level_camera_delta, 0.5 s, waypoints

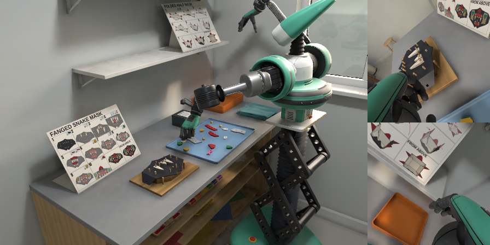R 405 258 2050, 0 100 0, -78 0 62, 96, tips 15 -12 123, 21 106 124, 4 106 125, -13 107 122, -28 104 102. L 2 735 1462, -2 100 0, 57 1 82, 14, tips 17 -26 107, 17 -67 107, 6 -44 74, -10 -41 66, -22 -39 59. Base. Camera 827, -1 40 92, 100 2 0

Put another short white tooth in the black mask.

R500500500 L650504617499565499499t500500500i500500500m500500500r500500499l501500500 B500500500
